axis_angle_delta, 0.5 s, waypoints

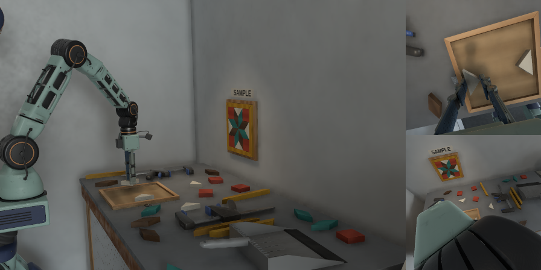R 444 209 60, 0 1 -100, 0 -100 -1, 37. Base. Camera 12 -1453 472, 41 90 -14, 91 -42 -3

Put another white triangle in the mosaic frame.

position: 0.3 -0.2 -0.3; rotation: -0.04 0.12 -0.99 1.0; gripper: 2.8
base: 0.0 0.0 0.0
